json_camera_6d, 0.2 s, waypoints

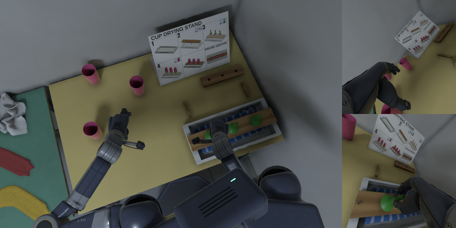R 194 86 1251, 1 31 95, 11 -95 30, 5, tips 15 36 124, 23 55 125, 6 56 125, -10 43 56, -22 42 51. L -188 51 1140, 1 16 99, -5 99 -16, 88, tips 15 4 124, 23 -98 125, 6 -98 125, -10 -40 66, -21 -39 59. Base. Camera 2173, 0 -31 -95
{"right": {"position": [0.194, 0.086, 1.251], "rotation": [-0.994, -0.106, 0.040, 0.113, -0.946, 0.303], "gripper": 0.005, "thumb": [0.015, 0.036, 0.124], "index": [0.023, 0.055, 0.125], "middle": [0.006, 0.056, 0.125], "ring": [-0.010, 0.043, 0.056], "little": [-0.022, 0.042, 0.051]}, "left": {"position": [-0.188, 0.051, 1.140], "rotation": [0.999, 0.045, -0.019, -0.048, 0.986, -0.161], "gripper": 0.088, "thumb": [0.015, 0.004, 0.124], "index": [0.023, -0.098, 0.125], "middle": [0.006, -0.098, 0.125], "ring": [-0.010, -0.040, 0.066], "little": [-0.021, -0.039, 0.059]}, "base": [0.000, 0.000, 0.000]}

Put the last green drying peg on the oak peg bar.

{"right": {"position": [0.194, 0.086, 1.253], "rotation": [-0.994, -0.106, 0.039, 0.113, -0.946, 0.305], "gripper": 0.000, "thumb": [0.015, 0.044, 0.122], "index": [0.022, 0.051, 0.123], "middle": [0.006, 0.050, 0.122], "ring": [-0.010, 0.042, 0.056], "little": [-0.021, 0.041, 0.052]}, "left": {"position": [-0.188, 0.051, 1.141], "rotation": [0.999, 0.045, -0.019, -0.048, 0.986, -0.161], "gripper": 0.088, "thumb": [0.015, 0.004, 0.124], "index": [0.023, -0.098, 0.125], "middle": [0.006, -0.099, 0.125], "ring": [-0.010, -0.040, 0.066], "little": [-0.021, -0.039, 0.060]}, "base": [0.000, 0.000, 0.000]}
